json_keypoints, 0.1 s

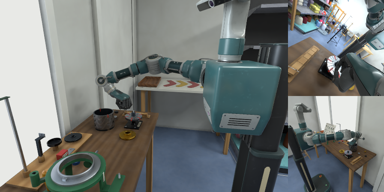R 508 -307 86, -13 1 -99, -99 4 13, 0, tips 17 40 105, 19 53 108, 7 44 67, -10 41 60, -21 41 54. Base. Camera 236 613 469, 16 -94 -29, -99 -17 0
{"arm": {"points": [523.8, -307.7, 204.8, 517.6, -307.4, 84.5, 497.8, -306.5, 87.2], "thumb": [17.4, 40.0, 105.3], "index": [19.0, 52.6, 107.8], "middle": [6.9, 43.7, 67.0], "ring": [-9.6, 41.2, 59.8], "little": [-21.5, 40.8, 53.8]}, "base": [0.0, 0.0, 0.000]}

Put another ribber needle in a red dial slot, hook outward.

{"arm": {"points": [520.1, -297.9, 204.1, 515.6, -295.0, 83.8, 497.8, -285.9, 86.4], "thumb": [17.7, 41.0, 105.2], "index": [19.2, 50.6, 106.8], "middle": [6.8, 43.7, 66.9], "ring": [-9.6, 41.3, 59.6], "little": [-20.9, 40.0, 54.6]}, "base": [0.1, 0.0, 0.000]}
